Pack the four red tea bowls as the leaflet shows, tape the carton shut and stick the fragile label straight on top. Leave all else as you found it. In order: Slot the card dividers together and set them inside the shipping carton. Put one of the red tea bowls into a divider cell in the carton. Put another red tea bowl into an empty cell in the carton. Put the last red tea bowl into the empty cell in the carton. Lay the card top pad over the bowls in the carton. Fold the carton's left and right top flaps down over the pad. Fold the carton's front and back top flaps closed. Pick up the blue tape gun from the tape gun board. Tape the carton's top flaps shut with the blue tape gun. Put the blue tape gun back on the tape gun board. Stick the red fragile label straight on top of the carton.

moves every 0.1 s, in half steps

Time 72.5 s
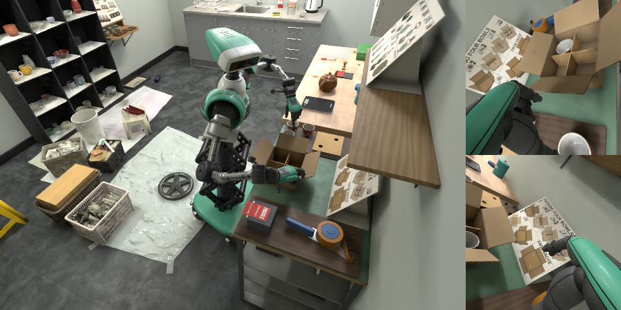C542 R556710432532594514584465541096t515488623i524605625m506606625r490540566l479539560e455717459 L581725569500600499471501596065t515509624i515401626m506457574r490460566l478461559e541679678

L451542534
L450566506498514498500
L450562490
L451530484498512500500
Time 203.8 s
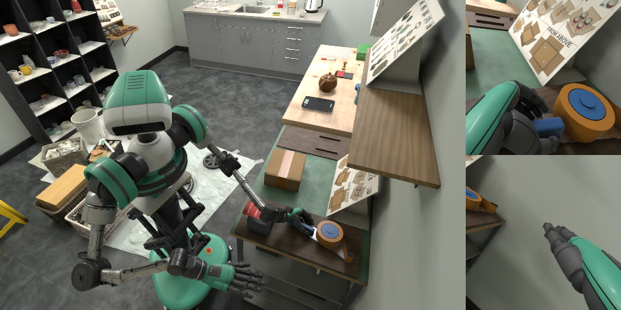C542 R499726337543590492589456485029t555604574i526643597m504654602r482644598l460623585e375718344 L580761411565562457445500416043t516485624i520426626m504427625r489429621l473427609e490729483

Lt500499501m500495500l500489499
Ll500490499
hold
Ll500502501
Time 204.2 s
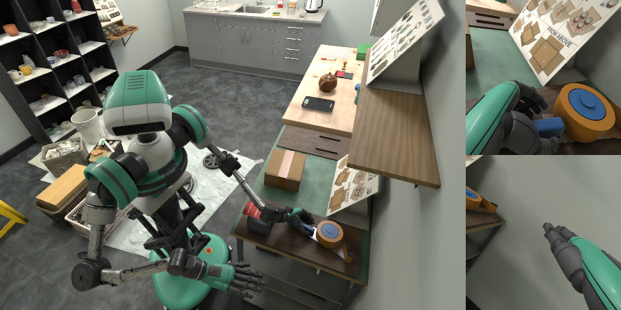C542 R499726337543590492589456484029t555604574i526643597m504654602r482644598l460623585e375718344 L580761411565562457445500416047t516485625i521423626m504422625r488423622l473416608e490729483

Lt499499500
Ll499504501
hold
Rt504498501i500499501 Ll499502500
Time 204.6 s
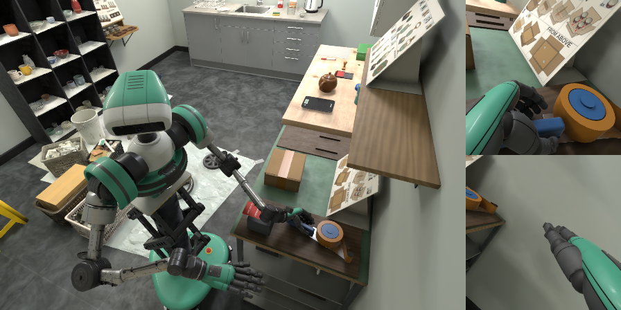C542 R499726337543590492589456484029t555604574i526643597m504654602r482644598l460623585e375718344 L580761411565562457445500416046t515484625i521423626m504422625r488423622l473419609e490729483

Rt519481512i499491510m501493507r500492508l500499502
Rt521452530i499479519m501482515r502454523l501483513
Rt499425544i498471522m502466520r506411505l510440515 Ll499501500
Rt456412537i498473516m501465515r507413464l517421484
